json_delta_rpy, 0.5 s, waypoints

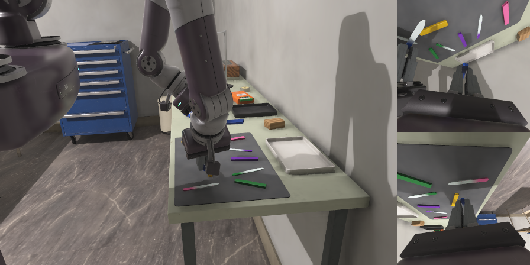R 390 60 53, 7 53 -84, -100 2 -7, 8. L 464 134 132, 69 -30 -65, 65 65 39, 12. Base. Camera 216 -534 385, 25 89 -38, 96 -29 -5

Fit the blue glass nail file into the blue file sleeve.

{"right": {"position": {"x": 84.5, "y": -68.2, "z": 30.6}, "rotation": {"roll": -3.0, "pitch": -8.5, "yaw": 17.7}, "grip": 0.00}, "left": {"position": {"x": -0.1, "y": -3.6, "z": -2.5}, "grip": 0.00}, "base": {"forward": 0.1, "left": 0.1, "turn_left": 0.0}}
